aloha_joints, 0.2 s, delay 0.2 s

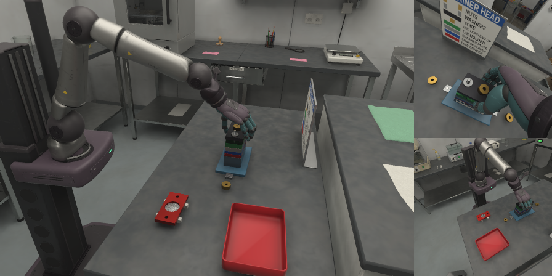R joints 4 22 5 90 12 31 2, 635 52 118, 2 24 -97, 100 -10 0, 56, tips 15 14 125, 21 83 126, 4 86 125, -12 88 122, -28 90 109. Torso joints 554. Base. Camera 647 -813 573, -11 87 -49, 99 13 1
[0.073, 0.380, 0.088, 1.567, 0.209, 0.534, 0.036, 0.58, 0.015, 0.014, 0.125, 0.021, 0.083, 0.126, 0.004, 0.086, 0.125, -0.012, 0.088, 0.122, -0.028, 0.090, 0.109, 0.554, 0.000, 0.000, 0.000]

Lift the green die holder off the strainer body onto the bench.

[0.081, 0.398, 0.096, 1.595, 0.219, 0.488, 0.020, 0.71, 0.015, 0.005, 0.124, 0.021, 0.088, 0.125, 0.004, 0.087, 0.125, -0.012, 0.088, 0.122, -0.028, 0.090, 0.109, 0.554, 0.000, 0.000, 0.000]
